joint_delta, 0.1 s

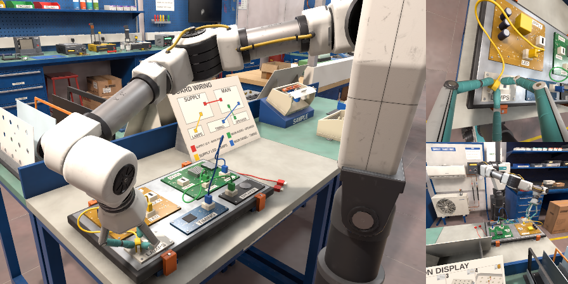R joints 79 -15 -108 71 -109 102 35, 418 121 918, 22 -48 -85, -61 -74 26, 16, tips 0 -14 200, 13 8 200, -12 7 199. Torso joints 481. Base. Camera 36 580 1377, 39 -84 -37, -90 -43 2

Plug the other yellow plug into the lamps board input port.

R500500500500500500500484t500503500i495497498m504498499
